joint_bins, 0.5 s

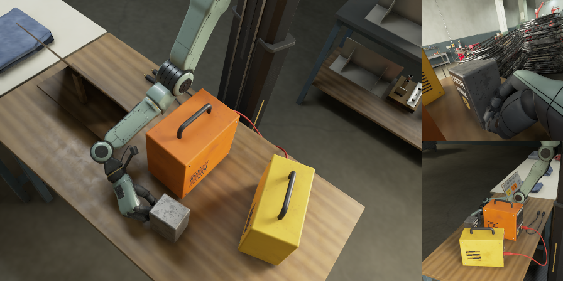R joints -17 23 53 66 -79 -42, 487 361 32, -62 48 -62, 53 84 12, 0, tips 13 40 149, 26 45 140, 6 52 144, -14 50 73. Torso joints 712. Base. Camera 668 760 1118, -37 -43 -83, -85 51 12

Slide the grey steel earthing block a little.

128 128 127 128 128 128 0 128 128 128 128 128 128 128 129 127 128 128 128 128 128 128 128
